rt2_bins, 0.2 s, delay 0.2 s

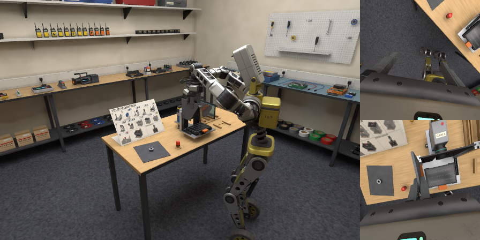R 531 -42 314, 30 -16 -94, -46 -89 0, 5. L 350 300 437, 0 0 -100, 0 -100 0, 110. Base. Camera -51 1502 874, 36 -85 -39, -92 -38 -1

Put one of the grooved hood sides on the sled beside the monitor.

0 128 128 98 128 128 128 255 128 128 128 128 128 128 0 128 128 128
